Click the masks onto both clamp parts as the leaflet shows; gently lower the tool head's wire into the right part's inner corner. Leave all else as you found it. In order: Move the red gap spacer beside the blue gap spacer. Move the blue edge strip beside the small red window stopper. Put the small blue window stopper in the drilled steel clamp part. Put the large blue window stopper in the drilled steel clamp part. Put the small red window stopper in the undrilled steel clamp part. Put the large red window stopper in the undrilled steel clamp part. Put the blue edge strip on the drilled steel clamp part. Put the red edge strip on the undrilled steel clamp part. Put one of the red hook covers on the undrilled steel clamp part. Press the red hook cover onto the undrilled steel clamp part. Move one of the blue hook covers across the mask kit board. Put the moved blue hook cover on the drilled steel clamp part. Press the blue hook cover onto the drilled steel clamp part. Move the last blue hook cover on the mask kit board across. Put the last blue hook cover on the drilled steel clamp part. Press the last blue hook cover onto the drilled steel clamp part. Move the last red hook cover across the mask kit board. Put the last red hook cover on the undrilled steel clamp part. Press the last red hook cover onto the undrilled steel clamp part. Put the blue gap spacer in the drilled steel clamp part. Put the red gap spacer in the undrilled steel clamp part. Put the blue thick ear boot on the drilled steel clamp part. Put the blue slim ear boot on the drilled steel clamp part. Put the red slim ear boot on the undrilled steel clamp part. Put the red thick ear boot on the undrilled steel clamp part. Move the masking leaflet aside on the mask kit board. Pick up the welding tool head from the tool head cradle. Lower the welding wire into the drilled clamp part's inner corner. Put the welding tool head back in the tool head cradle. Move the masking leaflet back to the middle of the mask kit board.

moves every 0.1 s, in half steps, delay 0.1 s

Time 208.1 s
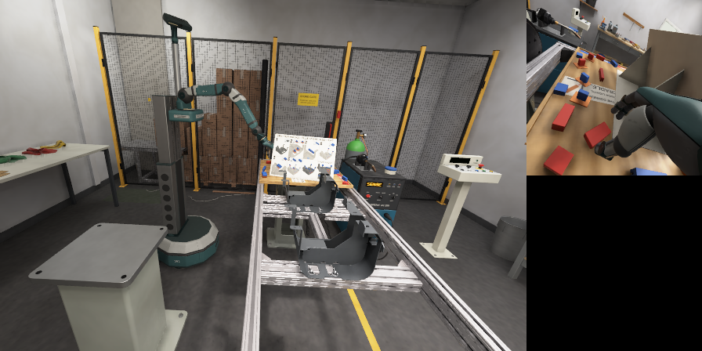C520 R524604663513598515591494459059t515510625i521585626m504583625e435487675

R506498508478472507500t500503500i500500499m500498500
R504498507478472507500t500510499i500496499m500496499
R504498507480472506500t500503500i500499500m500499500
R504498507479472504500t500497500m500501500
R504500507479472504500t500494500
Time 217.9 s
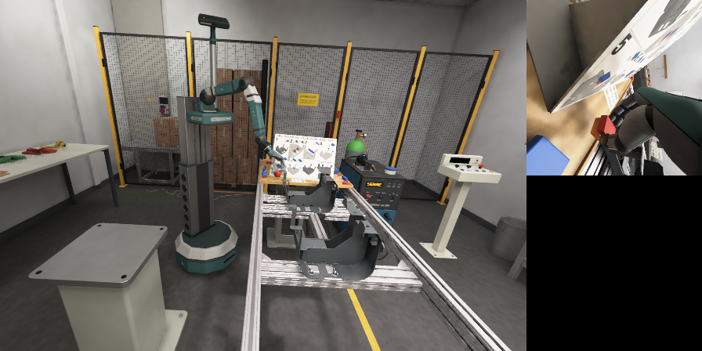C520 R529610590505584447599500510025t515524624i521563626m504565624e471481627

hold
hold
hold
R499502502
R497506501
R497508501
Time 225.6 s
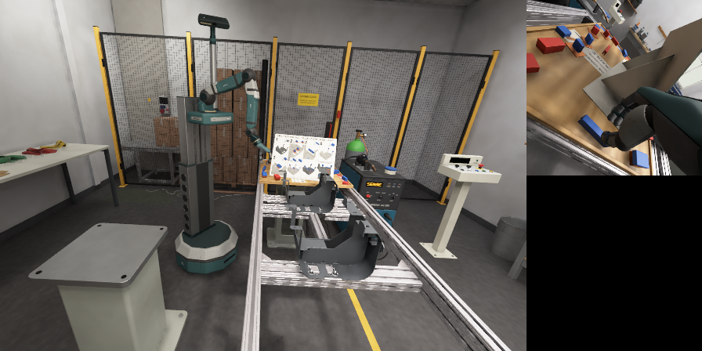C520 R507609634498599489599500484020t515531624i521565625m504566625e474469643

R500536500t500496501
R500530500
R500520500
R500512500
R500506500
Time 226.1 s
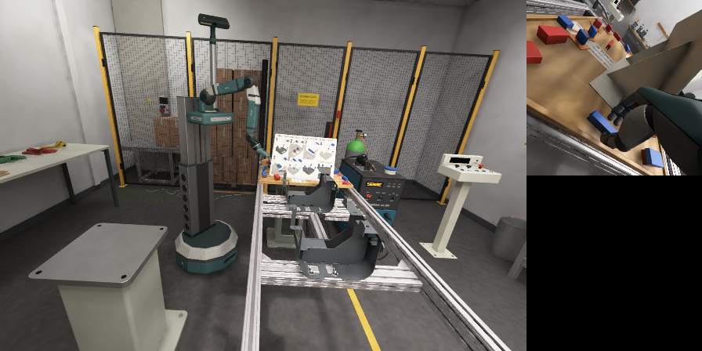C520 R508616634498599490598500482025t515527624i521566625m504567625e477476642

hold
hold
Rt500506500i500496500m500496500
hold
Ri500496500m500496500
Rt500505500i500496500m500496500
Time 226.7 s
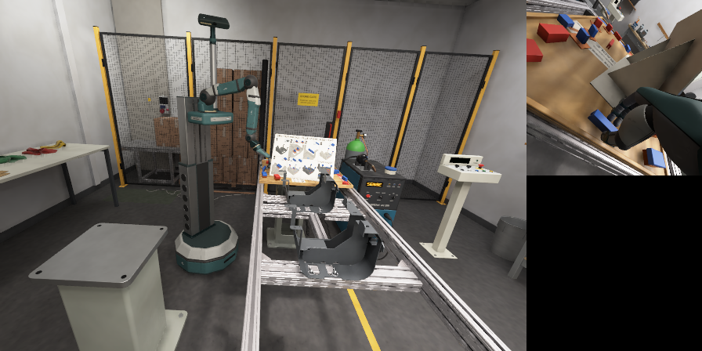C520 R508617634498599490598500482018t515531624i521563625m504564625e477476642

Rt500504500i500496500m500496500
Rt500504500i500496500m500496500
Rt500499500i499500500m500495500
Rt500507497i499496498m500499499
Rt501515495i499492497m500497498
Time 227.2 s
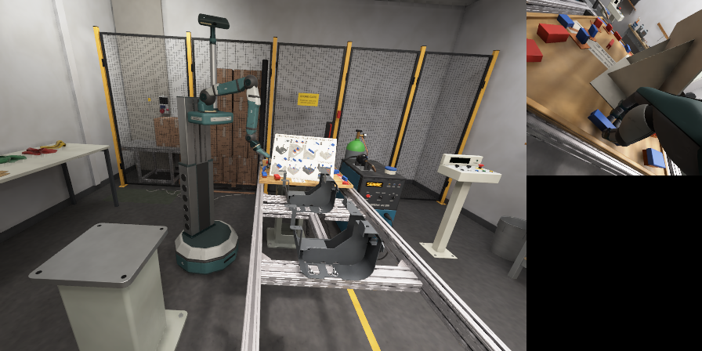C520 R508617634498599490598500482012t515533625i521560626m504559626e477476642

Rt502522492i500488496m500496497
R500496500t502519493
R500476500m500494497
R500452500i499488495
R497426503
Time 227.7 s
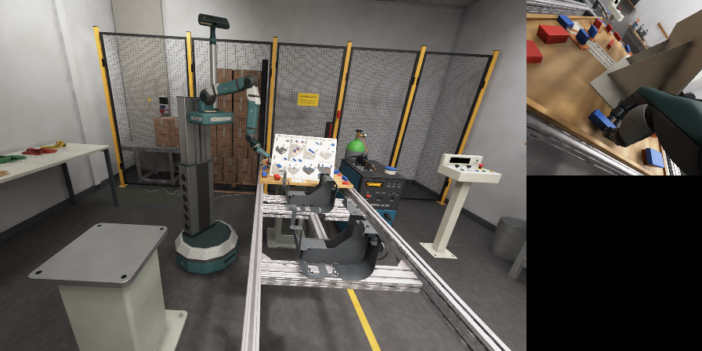C520 R508615634498599490598500482008t515536624i522560625m504560625e476474642

R493406506
R491398507
R490398509500498500500
R492398510
R492398508
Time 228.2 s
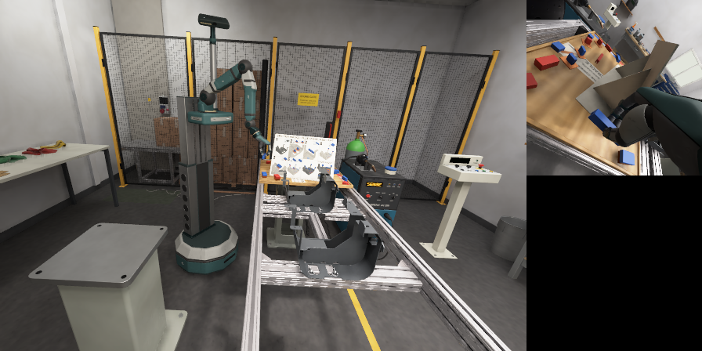C520 R506591636499599490599499483008t515536624i521559625m504560625e465451647

R493398506
R497400503
R511404494
R531410483
R554428468501504503500
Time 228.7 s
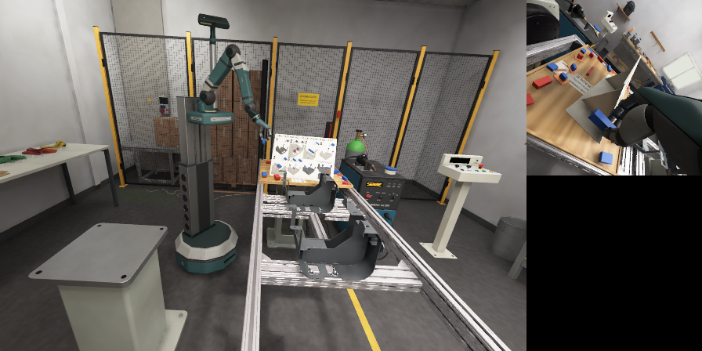C520 R505564637499599490599499484008t515536624i521559625m504560625e444431653

R572446458
R583458452500504500500
R584464450500504500500
R582466450500504500500
R581466447499506497500
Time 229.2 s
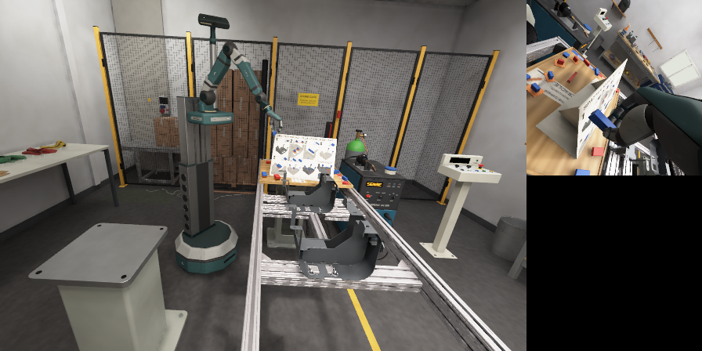C520 R526548625497599490598501480008t515536624i521559625m504560625e444431651

R580468444499506497500
R580468443
R579468442498504499500
R575468445501504498500
R564472451501504498500
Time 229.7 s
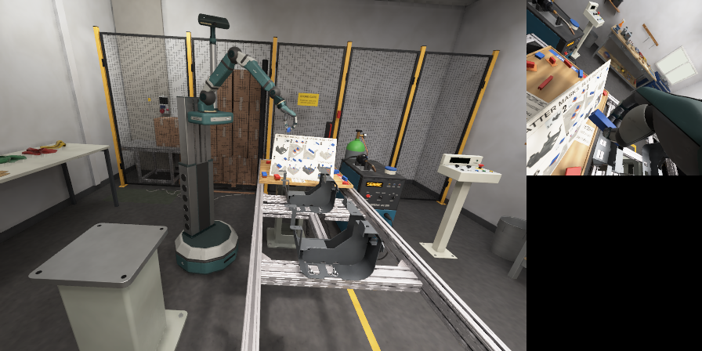C520 R548540610497599490597501475008t515536624i521559625m504560625e453439645

R551478461
R529486477499502497500
hold
hold
hold
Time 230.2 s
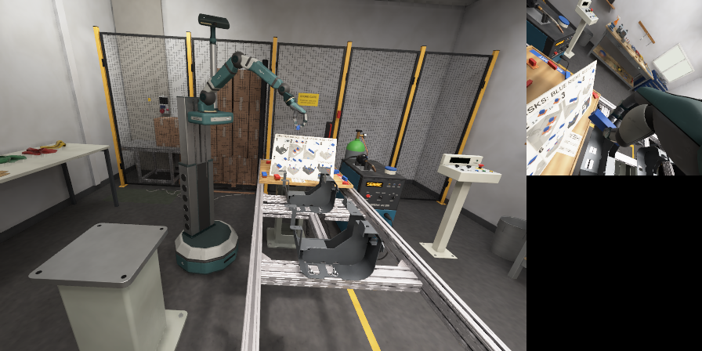C520 R557536603497599490596500473008t515536624i521559625m504560625e457443643

B501500501
B508500508
B520500522
R504502500 B534501538
B546502552
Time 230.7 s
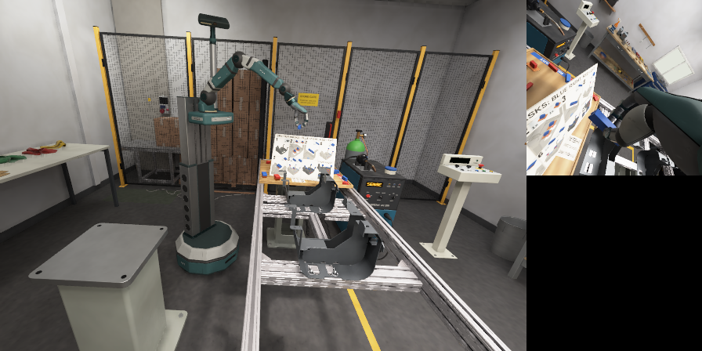C520 R563535607499599490597499477008t515536624i521559625m504560625e465443643

R506504501 B555503561
B560504565
B561504566
B558503563
B551503555
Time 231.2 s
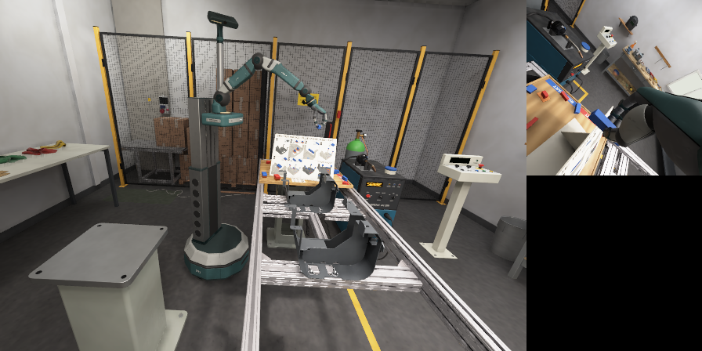C520 R602536636500600490600500501008t515536624i521559625m504560625e498443648

B542502545
B529501531
R494496500500500500500 B514501515
R493496496
hold
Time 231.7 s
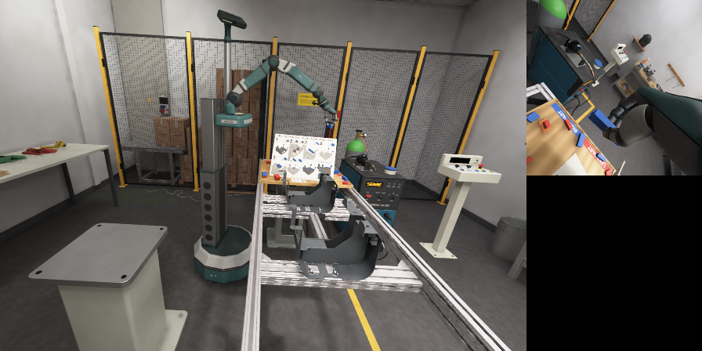C520 R620536655501599490599500513008t515536624i521559625m504560625e511443652

R497498500
hold
hold
hold
hold
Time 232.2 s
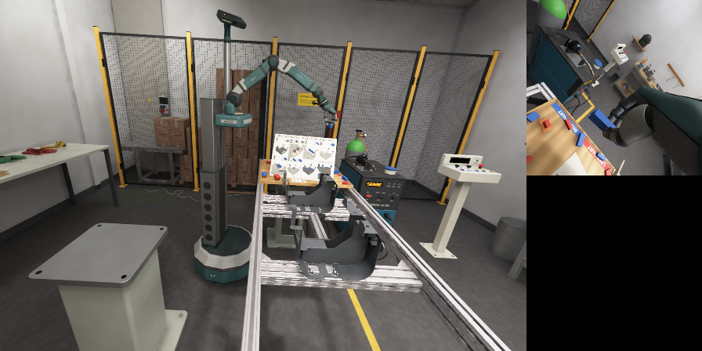C520 R619536654501599490599500513008t515536624i521559625m504560625e511443652

hold
hold
R500526500 B500500500
R500554500
R501582499
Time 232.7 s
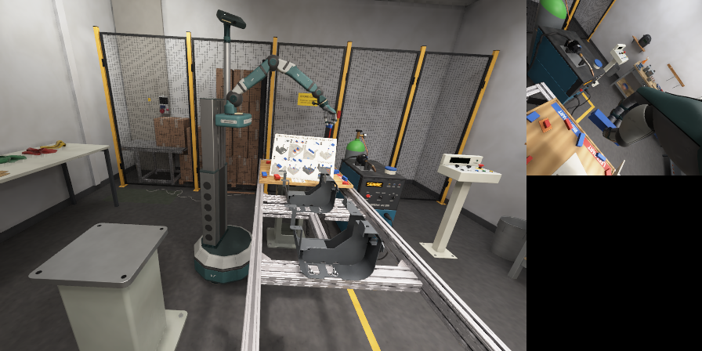C520 R619540654501599490599500513008t515536624i521559625m504560625e513446652

R504600499
R501610499
R501608499
R501608499
R501610499501502499500
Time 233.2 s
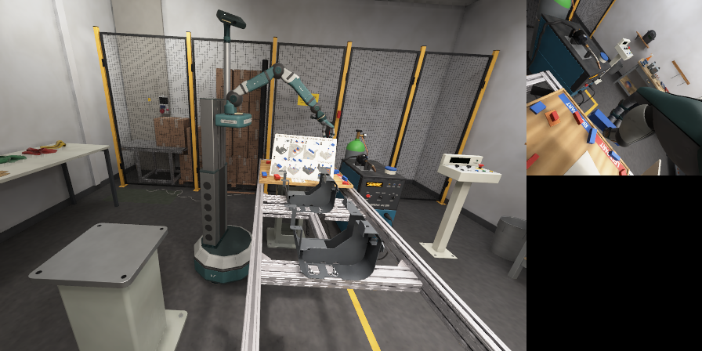C520 R619564654501599490599500513008t515536624i521559625m504560625e521457652

R501612499
R501610499
R500608500500500500500
R500606500
R501596499
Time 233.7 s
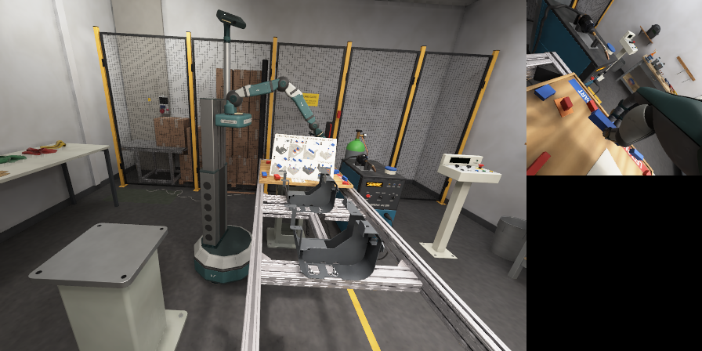C520 R620597654500600491599501512008t515536624i521559625m504560625e532482652

R501580499
R500558500
R500538500
R500518500
hold
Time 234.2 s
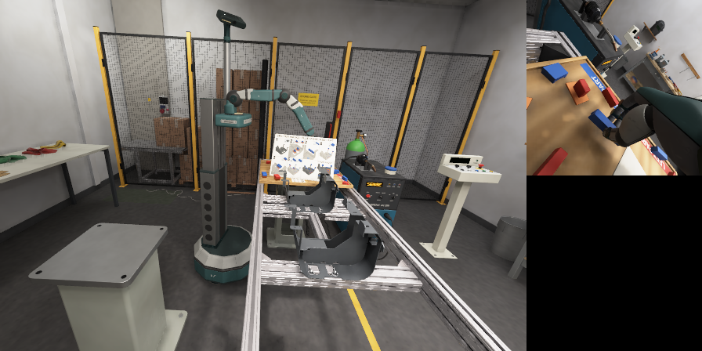C520 R620613654501600491599501512008t515536624i521559625m504560625e534494652

hold
hold
R497504500501502499500
R497508500
R499510499
R500508500
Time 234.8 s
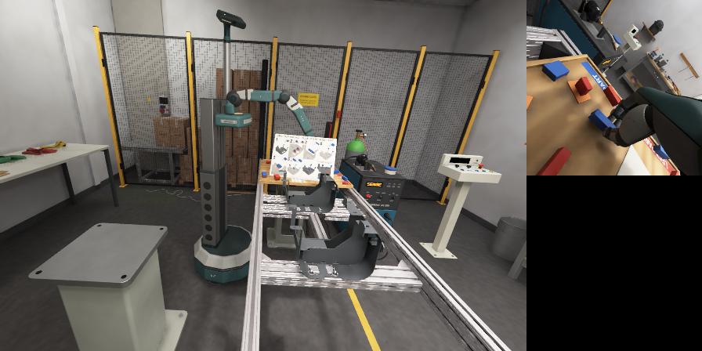C520 R620615654501600491599500511008t515536624i521559625m504560625e534495652

R500506500
R500506500
R499506499
R499506499
R500504500
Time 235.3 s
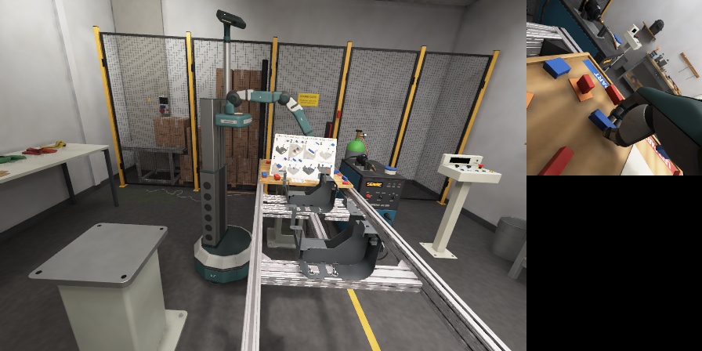C520 R620617653501600491599500511008t515536624i521559625m504560625e534497652

R500506500
R500508500
R500508500
R500500500
hold
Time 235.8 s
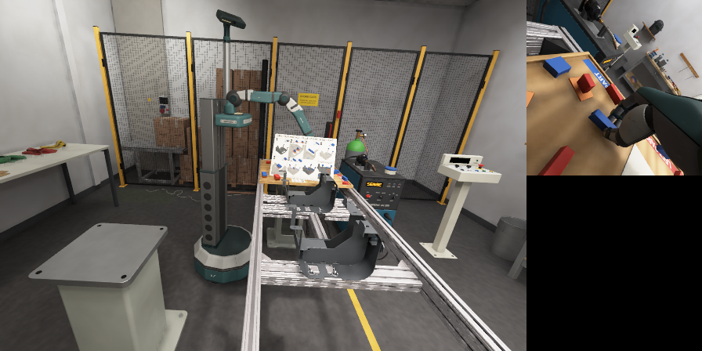C520 R620617654502600491599499511008t515536624i521559625m504560624e534497652

hold
hold
hold
hold
Rt501509497i500494498m500497499
Rt500501500i500499500m500499500
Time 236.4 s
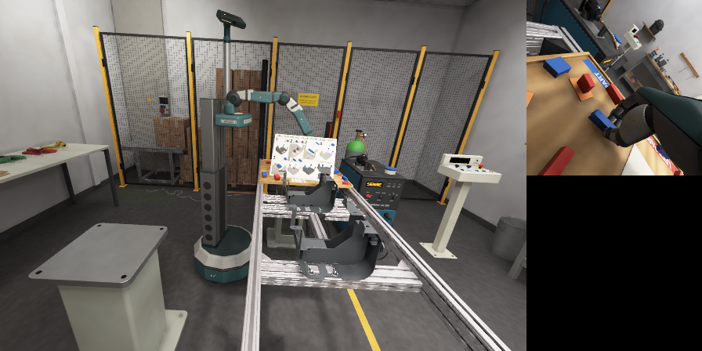C520 R620617654501600491599500511009t515536624i521559625m504560624e534497652

Rt500498500i500502500m500502500
Rt500496500i500504500m500504500
Rt500493500i500507500m500507500
Rt500492500i500508500m500507500
Rt500495500i500504500m500504500
hold
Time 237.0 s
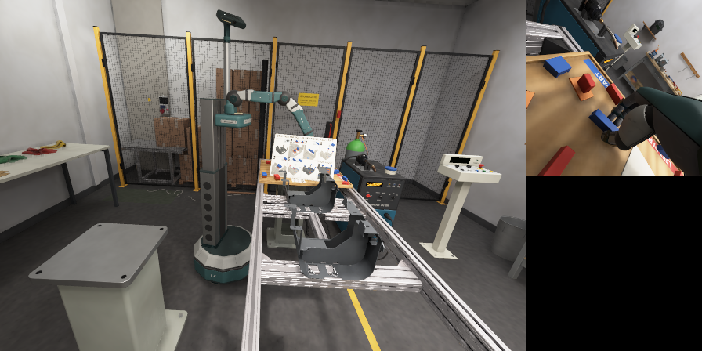C520 R620617654501600491599500511025t515527624i521567625m504567624e534497652

Ri500499501m500500501
hold
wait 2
R499476499
R494450497
R479426490501502501500
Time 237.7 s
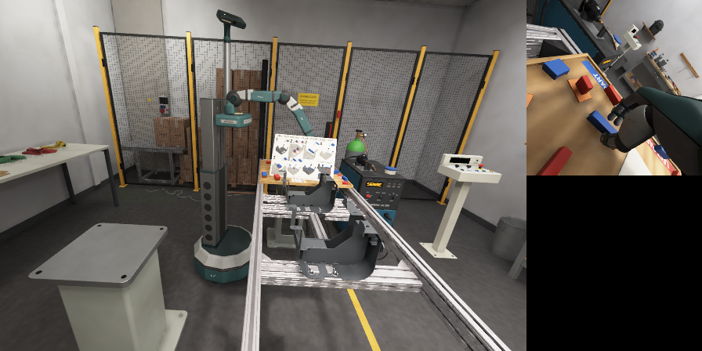C520 R620614653502600491599499511026t515526624i521567626m504568625e534495652

R461414483501506501500
R449408477503508503500
R445410476503508503500
R445412473503508503500
R445414473503508503500
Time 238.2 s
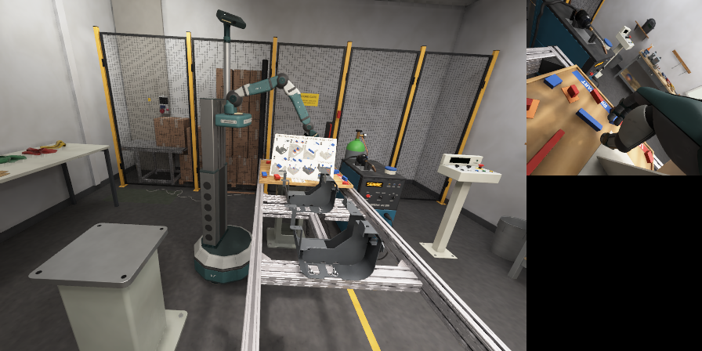C520 R608591649501600493600500505026t515526624i521567626m504568625e528470649

R445412473503508503500
R444410474504510504500
R444412474503510506500
R444412474501508504500
R444412477503508503500
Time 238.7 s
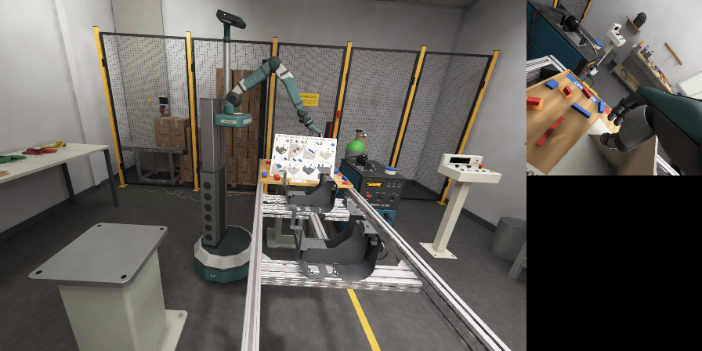C520 R592565641498600495600502497026t515526624i521567626m504568625e510442646

R442412478503510503500
R442412481503510503500
R441412483503508503500
R444412483503508503500
R444410483504510504500
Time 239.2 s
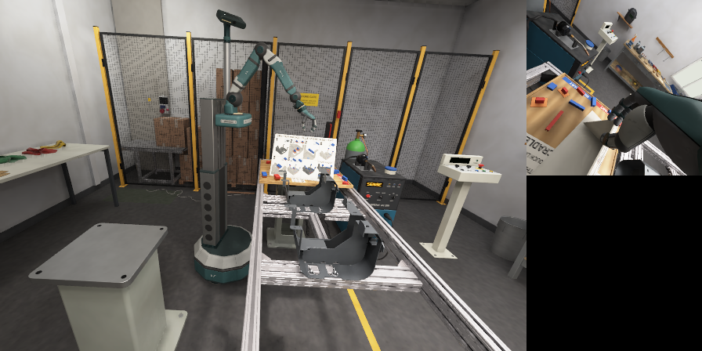C520 R578544637497600498599502489026t515526624i521567626m504568625e492429646

R442410481504510504500
R442412481503510503500
R451424484503508503500
R462442487501506504500
R480468491
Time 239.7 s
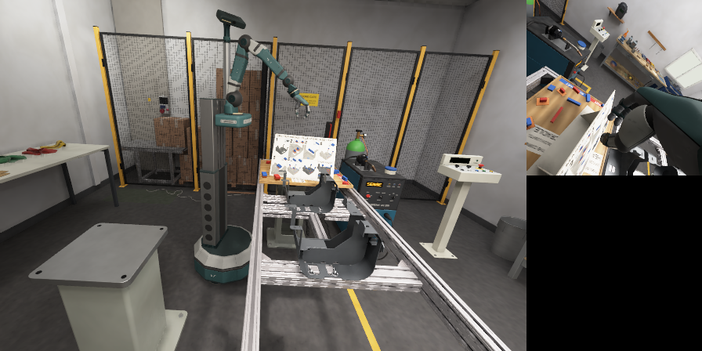C520 R563522634496600501598504481026t515526624i521567626m504568625e467419649

hold
R501498499
hold
E499500
E489502
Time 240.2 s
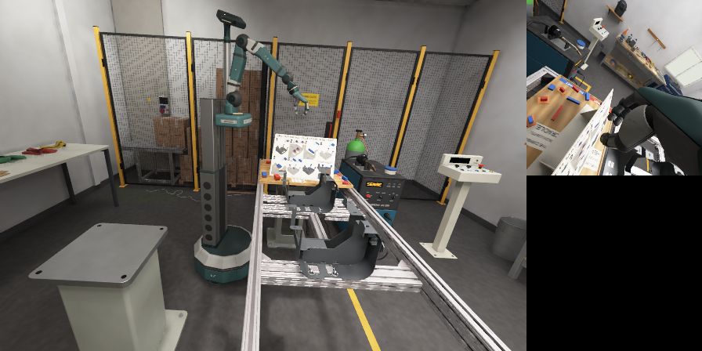C520 R562519633494600501598506480026t515526624i521567626m504568625e463418650

E469507
E442514
E414521
E388528
E366533
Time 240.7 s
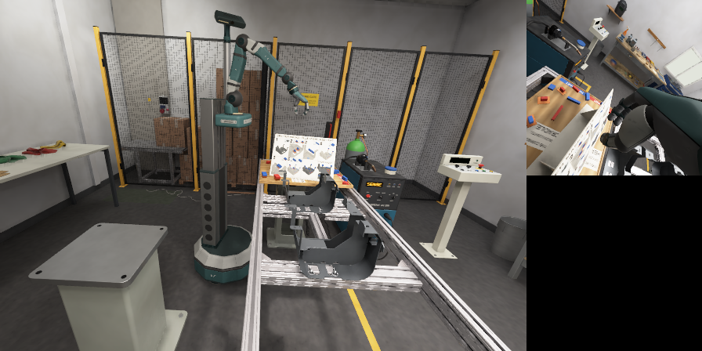C520 R562519633494600501598506480026t515526624i521567626m504568625e463418650

E348538
E335541
E327542
E325543
E329542
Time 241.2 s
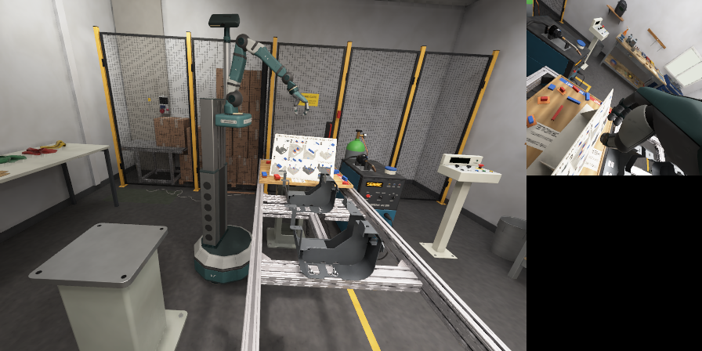C520 R562519633494600501598506480026t515526624i521567626m504568625e463418650

E339540
E354536
E374531
E399525
E427518
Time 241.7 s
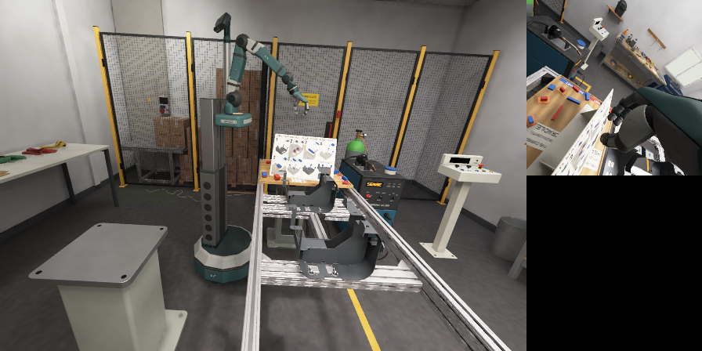C520 R562519633494600501598506480026t515526624i521567626m504568625e463418650

E457510
hold
hold
hold
hold
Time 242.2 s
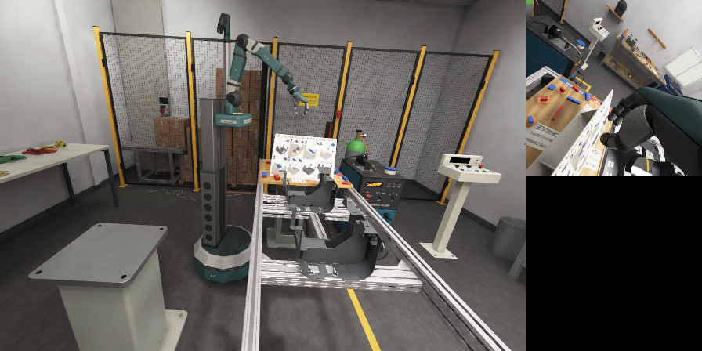C520 R562519633494600501598506480026t515526624i521567626m504568625e463418650

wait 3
B498500497
B493500491
R498500500 B488500483
B483500476
R496500499500502498500 B478501469
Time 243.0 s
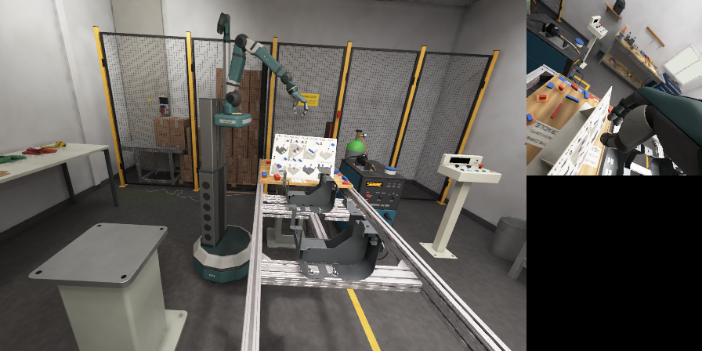C520 R557520629494600501597506477026t515526624i521567626m504568625e458418649

B473501461
R498498500500500500500 B468501456
R498498500 B464502451
B460502444
B456502439
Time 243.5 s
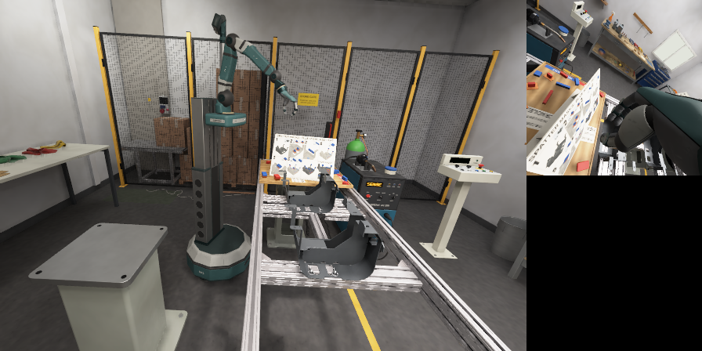C520 R539520616495600502593506463026t515526624i521567626m504568625e444418650

B453503434
B449503428
B447504426
R498498500 B445504423
B442504420
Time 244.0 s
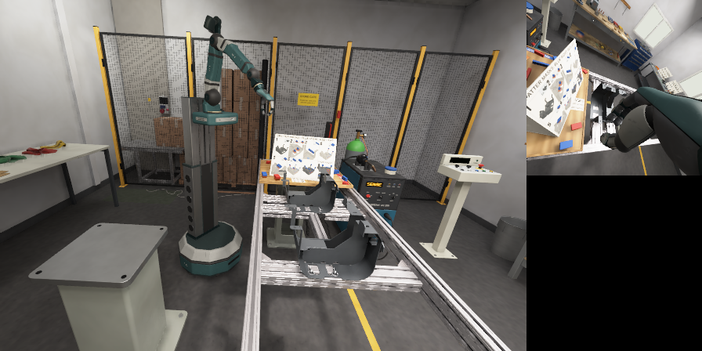C520 R501519599496600503580506441026t515526624i521567626m504568625e418418656

R500500500 B441505419
B441505417
B440505417
B439505417
B439505416
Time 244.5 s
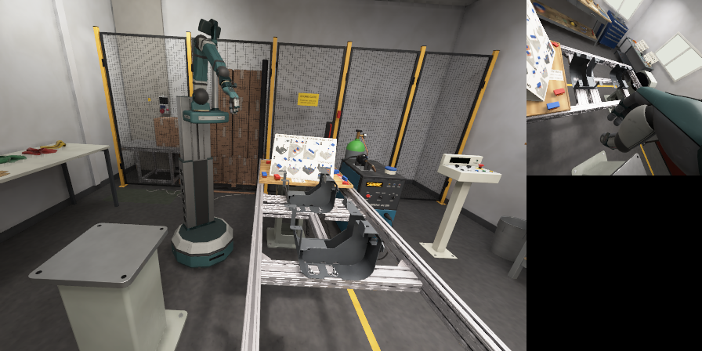C520 R450519593497600505558506419026t515526624i521567626m504568625e389418672

B440505417
B442505420
B444505423
B446504425
B449504430
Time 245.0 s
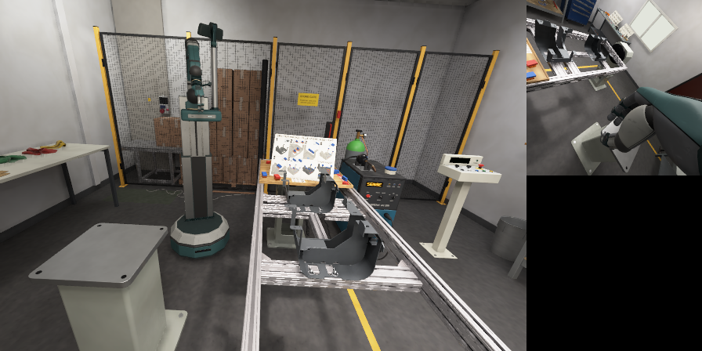C520 R396519604498600505528506404026t515526624i521567626m504568625e363418702

B451504432
B454504437
B458503443
B462503450
B467502455
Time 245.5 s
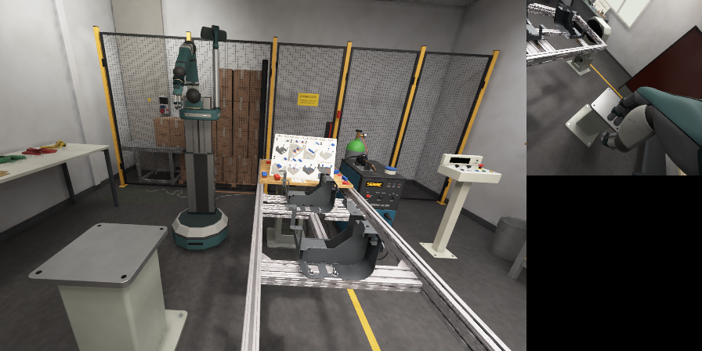C520 R361519623500600505503505400026t515526624i521567626m504568625e353418725

R501500498 B471502462
B476502469
B481501476
R501502498 B485501483
B490501488
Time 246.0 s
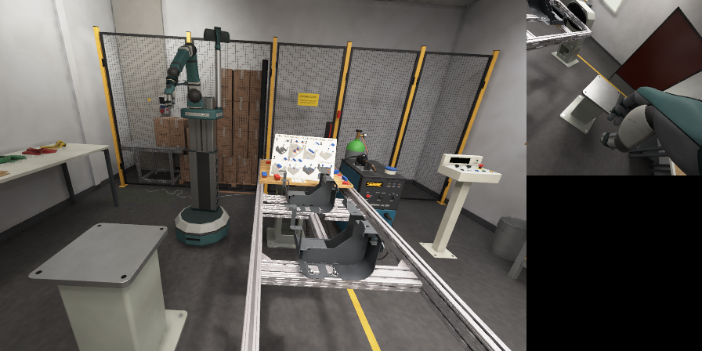C520 R344519637501600505490505401026t515526624i521567626m504568625e350418738

R501500498
R501500498 B502501495
B507501488
B513501477
B519500466
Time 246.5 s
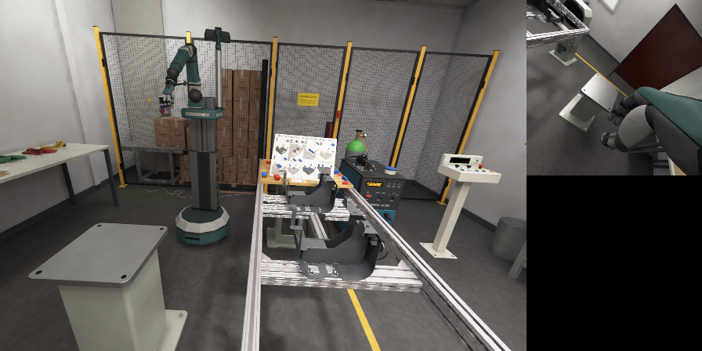C520 R342519637501600505488505401026t515526624i521567626m504568625e350418736

R497502497 B524500456
B529499448
B534498440
R498500500 B539498432
B543497428
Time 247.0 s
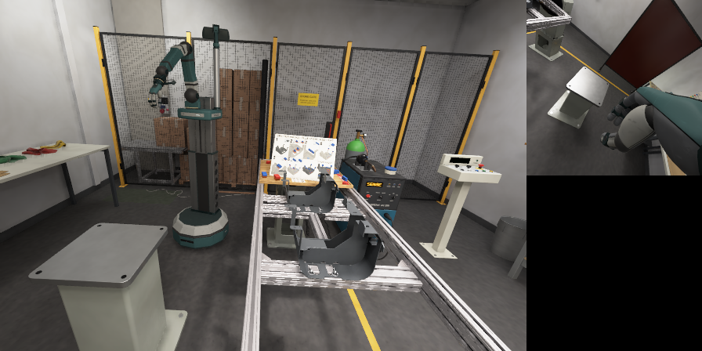C520 R320519625501600505473505404026t515526624i521567626m504568625e341418721

B547496421
B550495418
R496500500 B552495416
B554494415
B555494414
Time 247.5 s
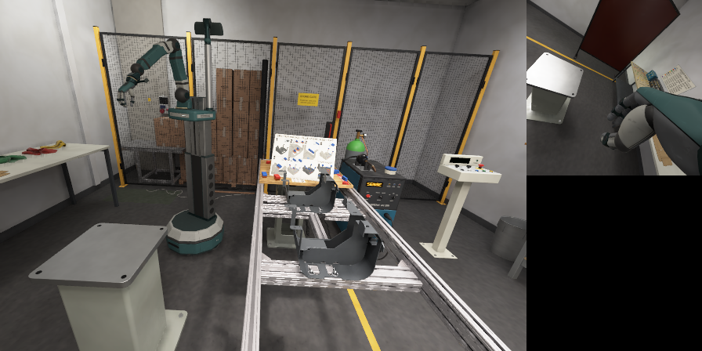C520 R275519615503600505447505415026t515526624i521567626m504568625e323418700

B556494415
B557494416
B556494418
B554494421
B553495424
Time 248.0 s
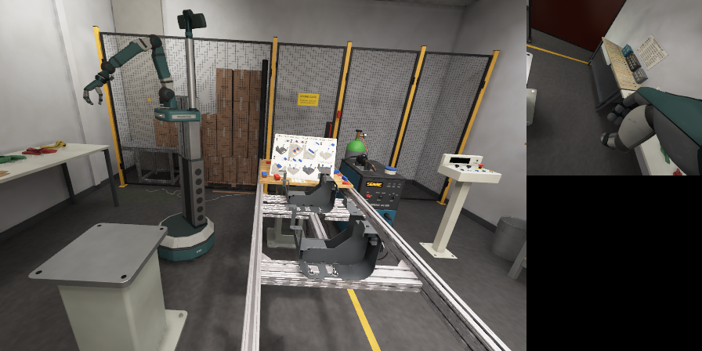C520 R229519617504600504425506434026t515526624i521567626m504568625e301418687

B550495429
B547495432
B544496437
R501500502 B540496445
B536497450
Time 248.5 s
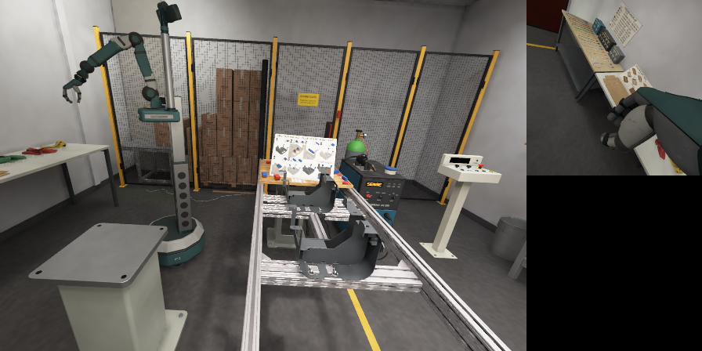C520 R182520633505600502409506459026t515526624i521567626m504568625e270418678

B531497457
B526498466
B521498474
R503498500 B515498482
B509498489
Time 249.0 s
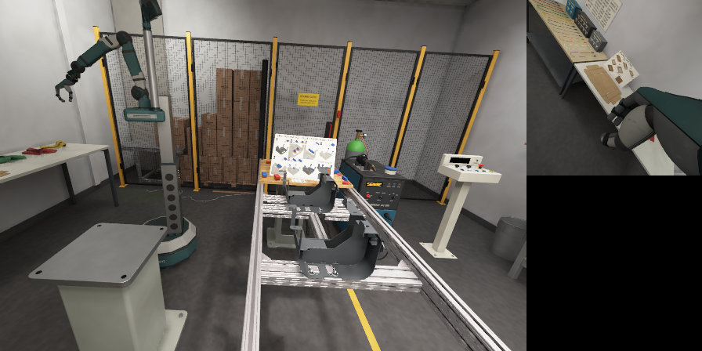C520 R161520646505600502404506473026t515526624i521567626m504568625e257418677

R503498500
B502499501
B506499503
B511499508
B516499515
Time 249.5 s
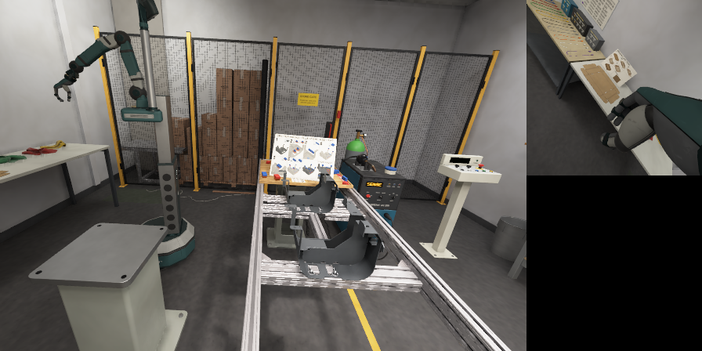C520 R159519646505600501404505474026t515526624i521567626m504568625e253418676

B521499522
R501500499 B525499529
B530500537
B534501543
B539501546
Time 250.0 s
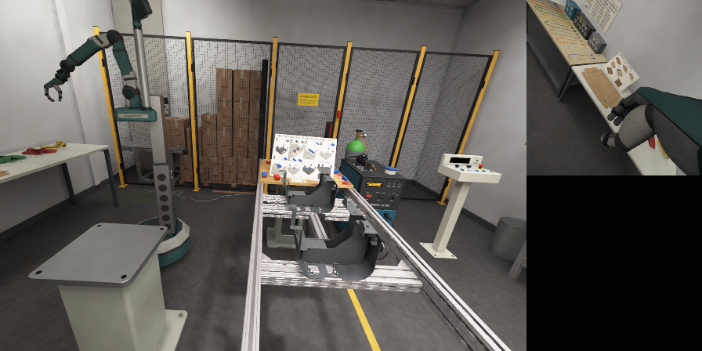C520 R149519635505600502405505468026t515526624i521567626m504568625e240418670

B543502547
R499500499 B547503551
B551504554
B554504554
B557504554
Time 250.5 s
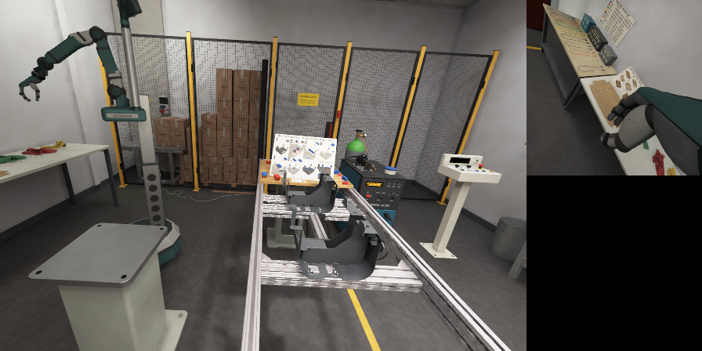C520 R134519607505600502412505454026t515526624i521567626m504568625e219418655

B561505556
B564506558
R501500497 B566506558
B568506556
B570506556
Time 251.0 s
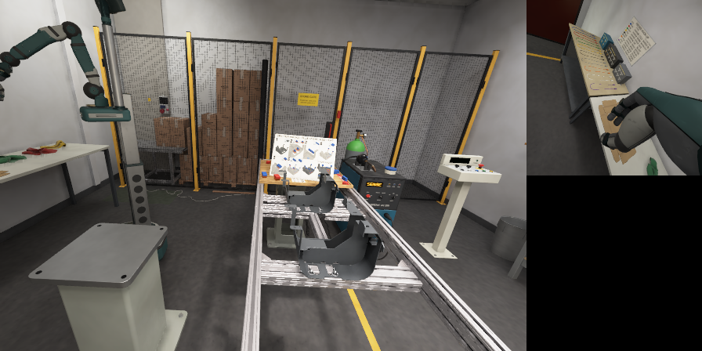C520 R122519567504600503423506436026t515526624i521567626m504568625e194418631

B572506556
B573506557
B574506557
B575506558
B576505558
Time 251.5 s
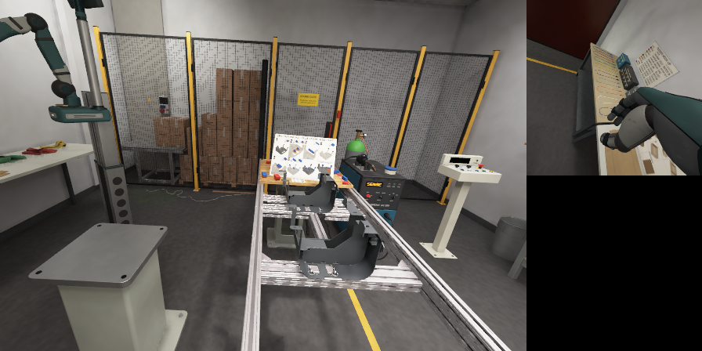C520 R116519519503600504440505420026t515526624i521567626m504568625e172418597

B576505559
B576506561
B576506561
B575505557
B573505555
